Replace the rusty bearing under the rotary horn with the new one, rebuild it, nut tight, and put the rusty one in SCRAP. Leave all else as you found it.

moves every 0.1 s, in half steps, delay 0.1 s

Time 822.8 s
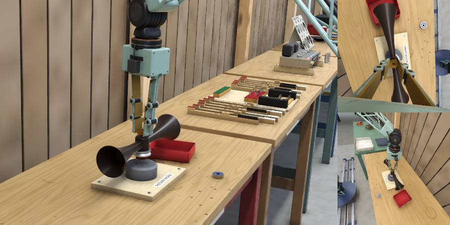C515 R487619656500600500581500442032e553474580

R502500500500418500500
R500500500502418500500
R502500500502418500500
R500500500500420500500
R500500500500436500500
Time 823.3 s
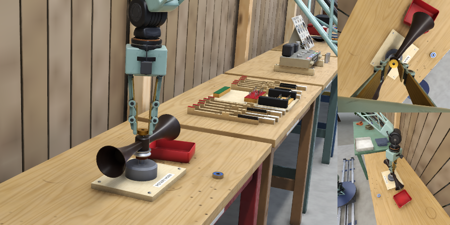C515 R487619656500600500597500523032e554473580

R500500500500458500510
R500500500500478500509
hold
hold
hold
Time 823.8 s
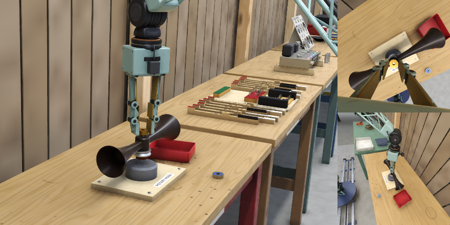C515 R487619656500600500587500549041e553473580

hold
R500500500500534500500
R500500500500568500500
R500500500500580500500
R500500500500580500500
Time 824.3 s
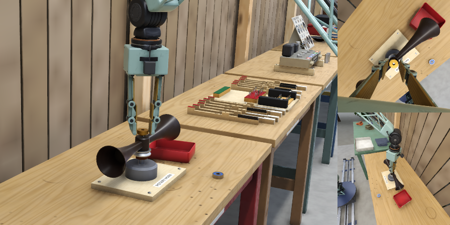C515 R487619656500600500598500518041e553473580

R500500500500580500500
R500500500500580500500
R500500500500580500500
R500500500500578500500
R500500500500578500500
